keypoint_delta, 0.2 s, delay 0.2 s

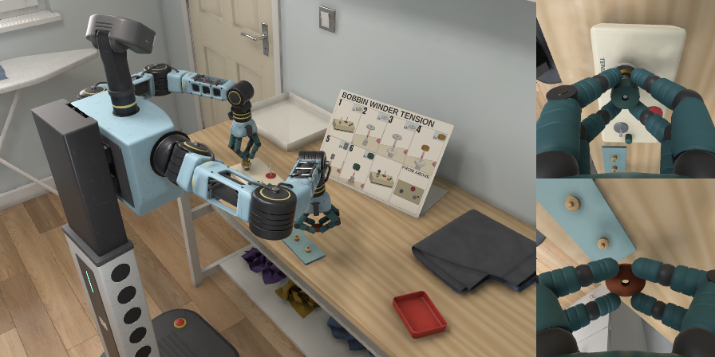R 93 946 1135, 7 100 -2, 100 -7 -2, 9, tips 19 -13 108, 19 13 108, -19 12 108, -19 -12 108. L -120 914 1511, 0 100 -1, 86 0 52, 7, tips 18 12 132, 19 -11 131, -19 -11 131, -19 11 131. Base. Camera 1032, -3 56 83, 100 5 0

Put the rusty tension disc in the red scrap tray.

R554486438532499504507497483t500501499i500497499m500498498r500503499 L500501500475499508525499490t500499499i500500501m500501500r500501500 B500500500
